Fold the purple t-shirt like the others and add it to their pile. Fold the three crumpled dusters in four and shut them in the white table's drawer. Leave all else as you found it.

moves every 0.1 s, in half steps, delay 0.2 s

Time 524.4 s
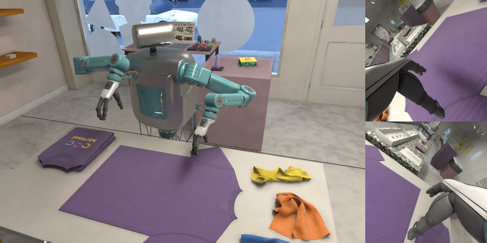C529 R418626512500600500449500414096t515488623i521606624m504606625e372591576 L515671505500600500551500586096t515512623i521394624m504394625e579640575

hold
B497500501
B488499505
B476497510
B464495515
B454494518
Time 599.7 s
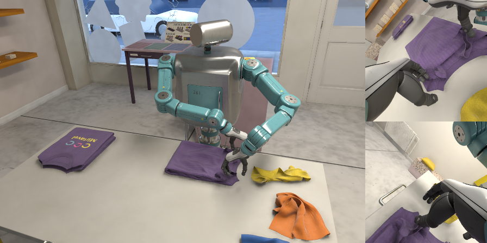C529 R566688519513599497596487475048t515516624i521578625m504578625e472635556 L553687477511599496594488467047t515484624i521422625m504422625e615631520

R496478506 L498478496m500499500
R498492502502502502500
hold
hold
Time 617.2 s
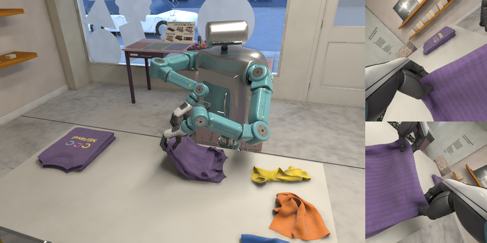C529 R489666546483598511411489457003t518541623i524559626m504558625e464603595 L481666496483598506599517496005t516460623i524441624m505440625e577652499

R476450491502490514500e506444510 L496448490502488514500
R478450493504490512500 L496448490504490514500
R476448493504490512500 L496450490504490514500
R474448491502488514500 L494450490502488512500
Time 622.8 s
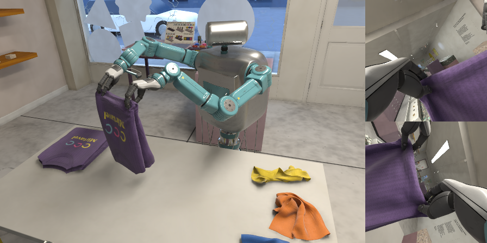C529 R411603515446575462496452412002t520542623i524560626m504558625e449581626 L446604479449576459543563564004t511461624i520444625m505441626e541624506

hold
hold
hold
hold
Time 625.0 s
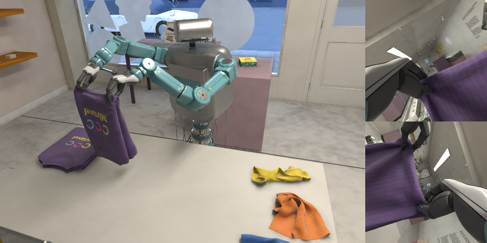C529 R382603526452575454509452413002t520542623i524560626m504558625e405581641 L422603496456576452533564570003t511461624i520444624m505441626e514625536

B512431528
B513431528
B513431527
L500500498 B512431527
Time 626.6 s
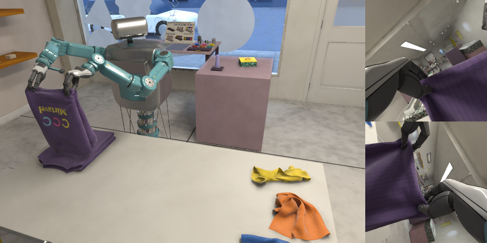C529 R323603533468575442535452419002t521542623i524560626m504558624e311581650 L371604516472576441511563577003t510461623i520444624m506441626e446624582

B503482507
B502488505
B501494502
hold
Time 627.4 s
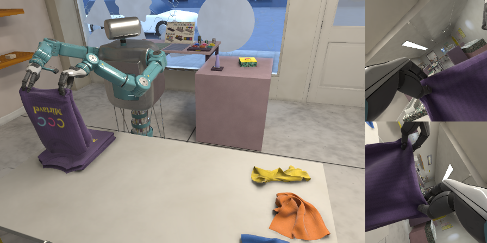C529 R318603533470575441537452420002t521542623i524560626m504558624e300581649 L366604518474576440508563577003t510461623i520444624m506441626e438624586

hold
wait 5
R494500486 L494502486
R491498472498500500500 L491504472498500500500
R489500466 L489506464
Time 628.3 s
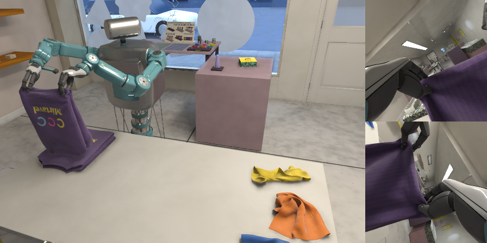C529 R318603533470575441537452420002t521542623i524560626m504558624e301581649 L366604517474576440508563577003t510461623i520444624m506441626e437624586

R487500466498500502500 L489506464498500502500
R487498468 L487504466
R487498466 L489506464498500502500
R487498466496500500500 L489506464496500500500
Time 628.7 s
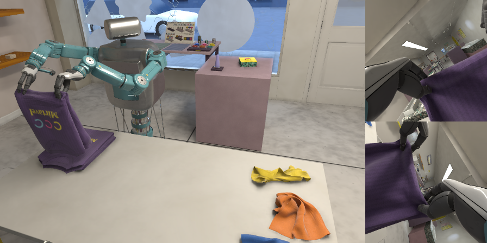C529 R316603526469574441537452421002t521542623i524560626m504558624e305583644 L364605511474575440508564576003t510461623i520444624m506441626e435622587

R487500466 L489506466
R487500470498500502500 L489506468498500502500
R489502474498500502500 L491510472498500502500
R493510482 L495514480
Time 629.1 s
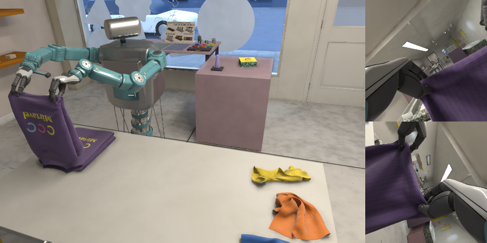C529 R313603519470574439537451421002t521542623i524560626m504558624e312588638 L361606503474574438508565575003t510461623i520444624m506440626e431619588

R494518490 L496520490
R496520496 L498524498
R500524502 L502526502
R504526510 L506526508
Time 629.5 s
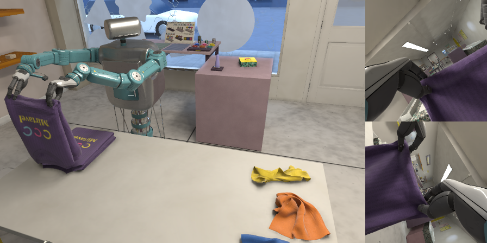C529 R311605515469573439538450422002t521542623i524560626m504558624e318593634 L360609499473573438508566575003t510461623i520444624m506440626e429617588

R505526516 L506528514
R505526522e463480525 L505528518
R507528524 L507528520
R507528526 L509528522
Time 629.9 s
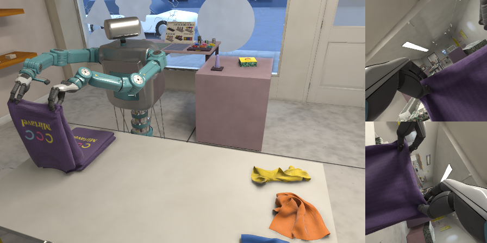C529 R312611517469573439538450422002t521542623i524560626m504558624e311592637 L360615501473573438508566575003t510461623i520444624m506440626e432625588

R507528528 L509528524e524526499
R509530528 L509528524e524526501
R509530530502500500500 L509528526502500500500
R509530532502502500500 L509530528
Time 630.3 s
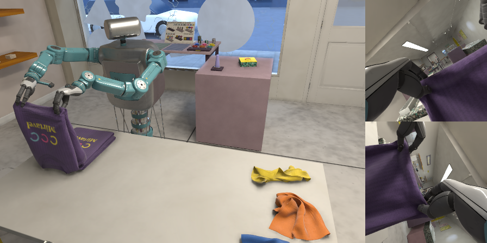C529 R314617522469573439538450422002t521542623i524560626m504558624e305591642 L362621506473573437508566574003t510461623i520444624m506440626e436631589

R509530532502502498500 L509528528502500498500
R509530530 L511530528502502498500
R509530530502500500500 L509530528
R509530532502500500500 L509530530502500500500
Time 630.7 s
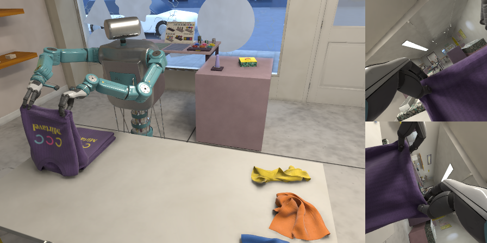C529 R316624529469573440537451421002t521542623i524560626m504558624e298595646 L364627512473574438508565575003t510461623i520444624m506440626e441638590

R507528532502502500500 L509528530502500498500
R509528532502502498500 L511528530502500498500
R509530530 L511530528
R509532532502500500500e483512515 L511532530502500500500
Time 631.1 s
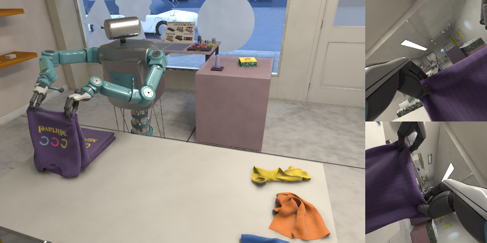C529 R318630535468574441536452420002t521542623i524560626m504558624e294599649 L366633518473575439509565576003t510461623i520444624m506440626e443643591

R509534534 L511532532
R511534536 L511532532
R511534536 L511532532500502500500e524522511
R509534534500502500500 L511532534e524522509
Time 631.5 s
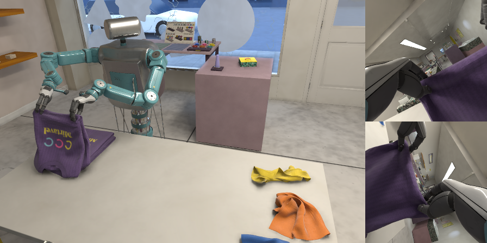C529 R320637543468575442536452420002t521542623i524560626m504558624e290604653 L368640525473575440509564576003t510461623i520444624m506440626e448650595

R511532534 L511532534
R511534536 L511532532
R511534536 L511530534
R511534536 L511532534
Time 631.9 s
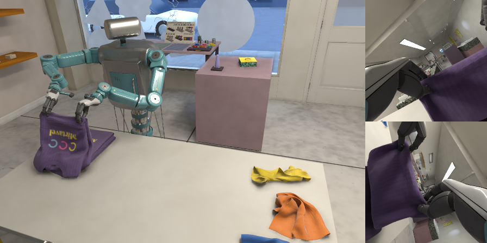C529 R322644549468575442535452419002t521542623i524560626m504558624e287608656 L370646532472575440510564576003t510461623i520444624m506440626e452654597

R511534534 L511532532
R509534534e491518516 L511532532500502500500
R509534534500502500500e494512512 L511532534
R511532536e494516512 L511530534
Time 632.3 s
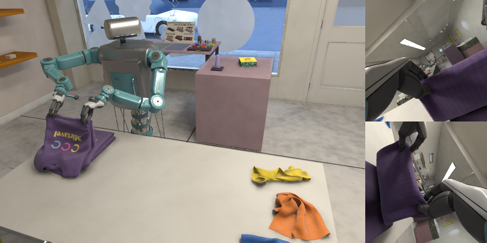C529 R325652558468575442535452419002t521542623i524560626m504558624e284614660 L373654540472575440510564576003t510461623i520444624m506440626e457661602

R511532534 L511532532
R509532534 L511530530
R509532534 L511530532
R511532534502502500500 L509528532
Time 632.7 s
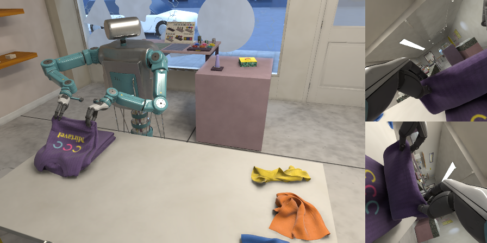C529 R327659565467575442534452419002t521542623i524560626m504558624e283618663 L375661547471575441511564576003t510461623i520444624m506440626e461665607

R511532532 L509528532502502498500e520510515
R509530532 L511528532
R509530534 L511530532500500500500
R509532534 L511530532
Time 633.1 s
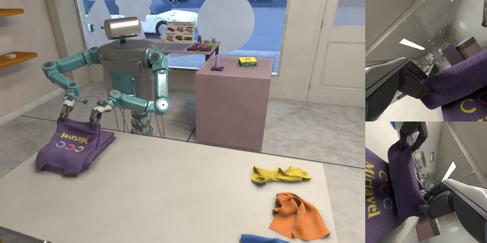C529 R330665572467575443533452419002t521542623i524560626m504558624e282623666 L377667554471576441512564576003t510461623i520444624m506440626e465668610

R511532534 L509530530
R511530532500502500500e500518510 L509528530500502500500
R509528530e500514508 L509526530
R507524526 L509522526
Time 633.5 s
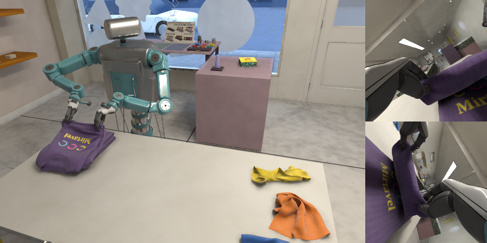C529 R332672580467575443533453418002t521542623i524560626m504557624e282628669 L379673561471576441512564576003t510461623i520444624m506440626e468671616

R507520524 L507518522
R505516520 L507514518
R505516520 L507514518
R505514520 L505512518
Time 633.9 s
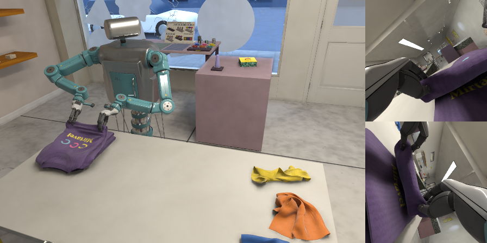C529 R334677585467575443533452418002t521542623i524560626m504557624e282631670 L381678566471575441512564576003t510461623i520444624m506440626e470673619

R505514520 L505512518e508502506
R505514518 L505512518
R505514516 L505512516
R504508512 L504508510
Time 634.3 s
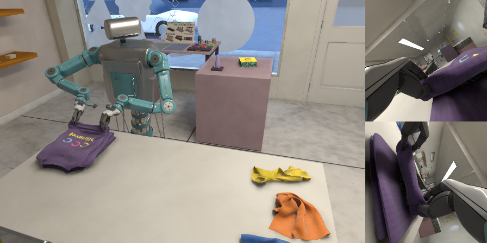C529 R335680589466575443533452418002t521542623i524560626m504557624e282633672 L382680570471575441512564576003t510461623i520444624m506440626e472674621

hold
L502500500
hold
hold
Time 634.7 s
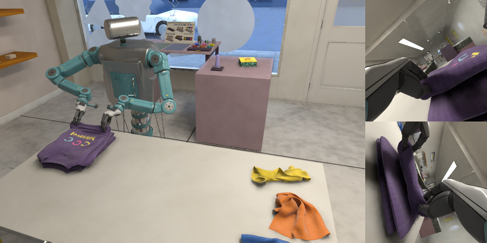C529 R336681591466575443533452418002t521542623i524560626m504557624e282634673 L383682572471575441512564576003t510461623i520444624m506440626e472675622

hold
R500502504 L502502506
R502506510 L504504510
R502506514 L504506512
R502506514 L504506512
R502506514 L504506512
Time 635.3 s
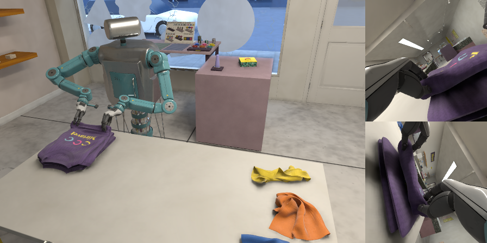C529 R336682592466575443533452418002t521542623i524560626m504557624e282634673 L383682573471575441512564576003t510461623i520444624m506440626e473675623

R504506514 L504506512
R504506514 L504506512
R502506512e498498502 L504504512
R500504508 L502502508
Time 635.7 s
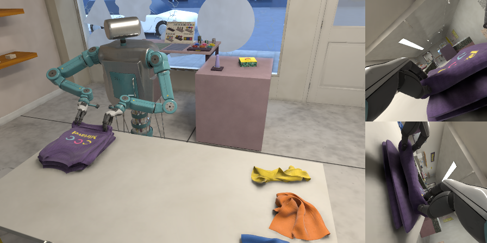C529 R337683595466575443533452418002t521542623i524560626m504557624e282636675 L384684576471576441512564576003t510461623i520444624m506440626e474676625

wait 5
Rt498524489i496479491m501492497 Lt508472488i500516493m499512495
Rt496509497i496488496m500497499 Lt506487496i501507498m499507497
R500500500t495494501i497499499m500503501 Lt505503500i502497500m499500499
Rt494491501i497501499m500504501 Lt505506500i502495500m500498499
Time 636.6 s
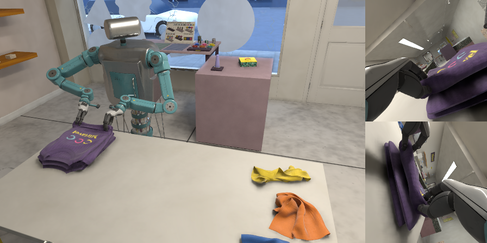C529 R337684596466575443533452418002t521542623i524560626m504557625e282636675 L384684577471575441512564576004t510461624i519444625m505440626e474676626

Rt495490501 Lt505506500i501495500
Rt496493500i499500499m500502500 Lt503504500i500496501
Rt498497500 Lt502502500i500498501m499500500
Rt500499500i500501500m500501500 Lt501503500i500498500m499497500
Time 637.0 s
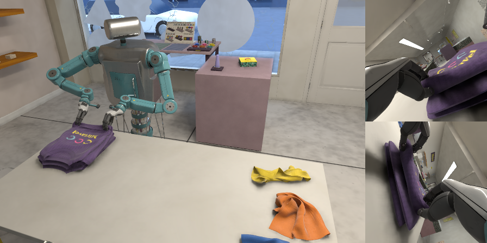C529 R337684596466575443533452418015t515531625i521561625m504561626e282636675 L384684577471575441512564576015t516469624i522438625m505438625e474676626

Rt501499500i500503500m500503500 Lt501504500i500498500m499496500
L500498502t500503500
R500498502 Lt499500500m500499500
Rt500499500i500502500m500502500 Lt499501500i500498500m501498500
R502500502t500497500i500503500m500503500 L502500502i500498500
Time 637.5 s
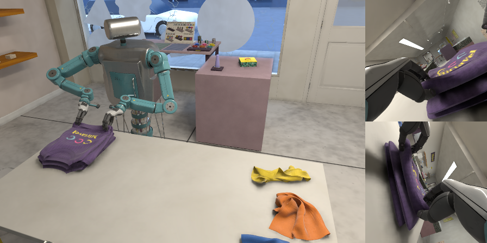C529 R337684596466575443533452418019t515530624i521564625m504564625e282636675 L384684577471575441512564576023t516473624i521436626m503435625e474676626

R502500504t500498500i500502500m500501500 L502500506
R504498508t500495500i500504500m500504500 L504500510t500503500i500496500m500497500
R504498512t500498500i500501500m500501500 L504498512t500501500i500498500m500499500
R505500518t500497500i500503500m500503500 L505498516t500503500i500497500m500498500
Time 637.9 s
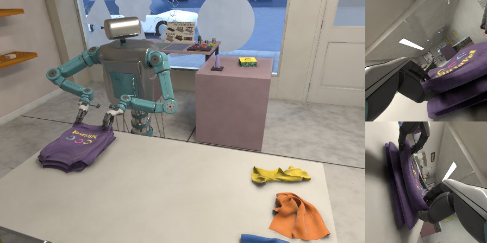C529 R337684597466575443533452418024t515528624i521566625m504566625e282636675 L385684578471575441512564576025t516473624i521434626m504433625e475676626

R507500524 L509498522t500501500
R511498528t500498500i500502500m500502500 L511500528t500502500i500498500m500498500e508502508
R511498530 L509500530
R511500530i500501500m500502500 L509498530
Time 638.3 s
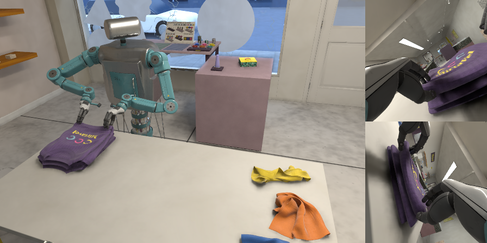C529 R338683602466575443533452418030t515525624i521569625m504569625e282637677 L386683582471576441512564576030t515476624i522431626m504431625e476677628

R509500530t501498500i500501500 L511498530t500502500i500499500m500499500
R507498528i500501500e500502508 L511498528
R505494524i500502500m500501500e498498506 L511496524m500499500
R495490516502504492500t500499500e494492510 L512490512504500496500i500499500m500499500
